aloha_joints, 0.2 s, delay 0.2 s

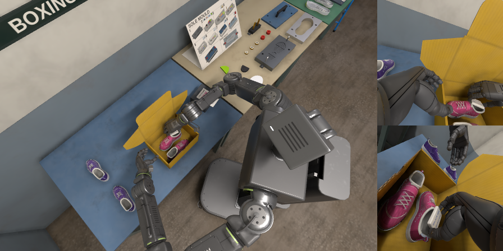R joints 41 40 -58 120 35 -71 19, 473 -84 86, 12 -12 -98, 72 70 0, 43, tips 13 12 104, 18 69 105, 3 66 105, -10 63 102, -23 65 92. L joints 76 55 -95 104 106 -21 41, 520 81 163, -23 -79 -57, -97 20 13, 49, tips 12 -8 105, 18 -70 106, 3 -70 106, -10 -71 103, -23 -72 92. Torso joints 732. Base. Camera 280 266 1084, 12 -38 -92, -95 -31 1
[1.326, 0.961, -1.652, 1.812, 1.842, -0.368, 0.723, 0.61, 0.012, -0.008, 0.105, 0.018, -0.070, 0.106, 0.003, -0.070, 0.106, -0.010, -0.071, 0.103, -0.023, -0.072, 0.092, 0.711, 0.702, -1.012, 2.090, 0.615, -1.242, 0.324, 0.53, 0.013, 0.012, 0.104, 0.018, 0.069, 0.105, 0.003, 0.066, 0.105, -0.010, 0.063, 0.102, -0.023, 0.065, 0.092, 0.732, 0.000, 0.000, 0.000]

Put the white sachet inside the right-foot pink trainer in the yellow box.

[1.326, 0.961, -1.652, 1.812, 1.842, -0.368, 0.723, 0.62, 0.013, -0.008, 0.105, 0.018, -0.071, 0.105, 0.003, -0.070, 0.106, -0.010, -0.071, 0.103, -0.023, -0.072, 0.092, 0.711, 0.701, -1.013, 2.089, 0.615, -1.242, 0.323, 0.62, 0.013, 0.008, 0.104, 0.018, 0.074, 0.105, 0.003, 0.071, 0.105, -0.010, 0.067, 0.102, -0.023, 0.069, 0.092, 0.732, 0.000, 0.000, 0.000]
